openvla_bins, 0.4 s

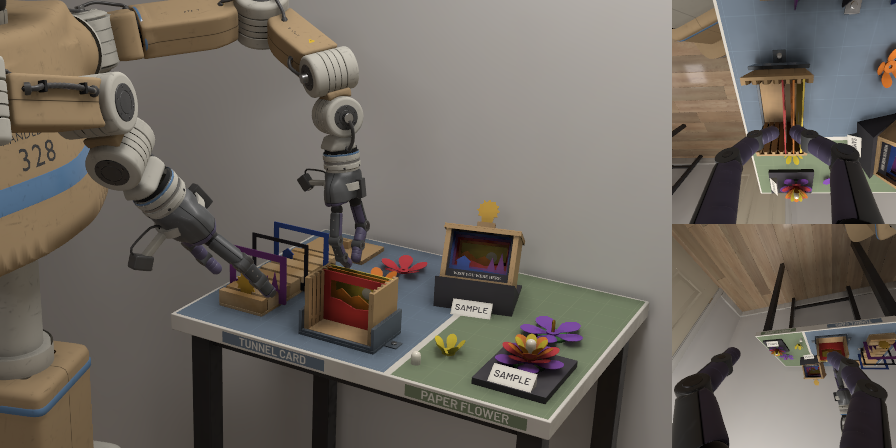R -123 65 1411, 52 63 58, -62 -20 76, 102, tips 0 -60 146, 0 59 147. L 25 54 1842, 10 96 24, 50 -26 83, 12, tips 0 15 145, 0 -13 146. Base. Camera 807, 3 -94 -34

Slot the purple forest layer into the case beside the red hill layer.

128 128 128 128 128 128 207 128 128 128 128 128 128 72 107 163 131 128 127 32 128 127 128 128 129 128 128 128 128
